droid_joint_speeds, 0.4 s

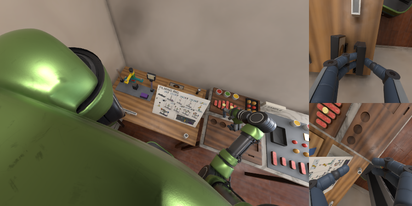R joints 6 5 113 31 -93 126, 525 -217 321, 5 -6 -100, -58 -81 2, 46, tips 0 -32 129, 12 31 131, -12 31 131. L joints 68 17 58 -32 -100 -52, 190 635 90, 0 0 -100, -97 -25 0, 12, tips 0 15 144, 12 -14 146, -12 -14 146. Torso joints 825. Base. Camera 83 38 1029, 35 25 -90, 58 -81 0

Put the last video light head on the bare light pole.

[0.00, 0.00, 0.00, 0.00, 0.00, 0.00, 0.63, 0.000, 0.000, 0.000, 0.000, 0.000, 0.000, 0.000, 0.000, 0.000, 0.01, -0.14, 0.55, 0.05, -0.30, 0.03, 1.00, 0.000, 0.000, 0.000, 0.000, 0.000, 0.000, 0.000, 0.000, 0.000, 0.000, 0.000, 0.000, 0.000]
